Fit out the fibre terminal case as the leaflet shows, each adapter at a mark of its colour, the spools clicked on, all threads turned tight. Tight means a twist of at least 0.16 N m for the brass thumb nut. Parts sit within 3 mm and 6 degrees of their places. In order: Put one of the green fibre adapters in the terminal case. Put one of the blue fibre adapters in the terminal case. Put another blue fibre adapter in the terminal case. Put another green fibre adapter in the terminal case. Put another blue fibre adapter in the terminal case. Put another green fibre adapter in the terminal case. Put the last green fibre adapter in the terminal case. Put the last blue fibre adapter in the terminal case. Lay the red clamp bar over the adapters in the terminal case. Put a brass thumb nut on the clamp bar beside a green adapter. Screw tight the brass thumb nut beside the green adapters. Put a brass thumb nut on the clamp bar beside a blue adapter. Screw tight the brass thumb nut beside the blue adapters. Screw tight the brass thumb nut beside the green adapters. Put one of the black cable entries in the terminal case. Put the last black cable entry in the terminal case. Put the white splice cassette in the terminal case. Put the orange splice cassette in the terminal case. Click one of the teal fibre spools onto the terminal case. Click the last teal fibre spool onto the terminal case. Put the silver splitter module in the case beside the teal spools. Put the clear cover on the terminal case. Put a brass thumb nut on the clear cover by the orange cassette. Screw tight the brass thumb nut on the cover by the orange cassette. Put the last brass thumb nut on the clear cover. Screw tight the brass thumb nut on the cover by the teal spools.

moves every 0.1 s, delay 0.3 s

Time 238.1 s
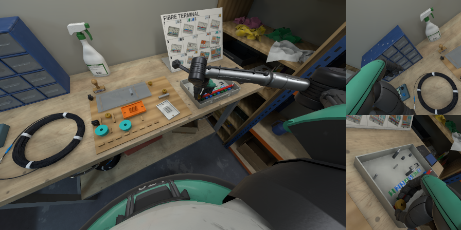C555 R531601352500600501564500577021t515528624i523565625m505565624r490543556l478542551e596547304 L382515278500600500548500412096t515512623i521394624m504394625r487393622l472396602e375524198 E482552

Rt500499501r500497504
R500499499t500501500r500498504l500499502
R500498499500496500500t500502500l500500502
R500498499500477500500
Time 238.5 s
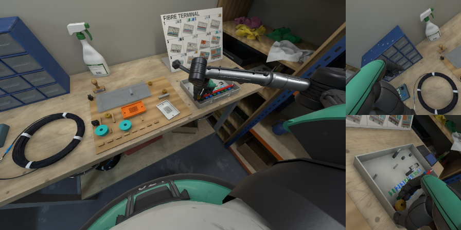C555 R531601352500600501564500577034t515521624i523571625m506570625r490541561l478541555e596547303 L382515278500600500548500412096t515512623i521394624m504394625r487393622l472396602e375524198 E482552

R500499499500457500500r500501501
R501500497500446501500r500501501
R501499497500443501500r500501501
R501499498501444501500l501499501
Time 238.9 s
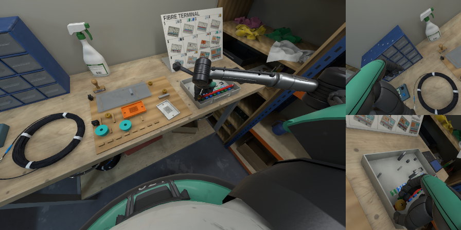C555 R532601352500600500546500589033t515522624i523571626m506571625r490539565l478540559e599546301 L382515278500600500548500412096t515512623i521394624m504394625r487393622l472396602e376524198 E482552

R500499499501447502500r500500501
R501499500501452502500
R501499501501456502500
R501499501501459502500
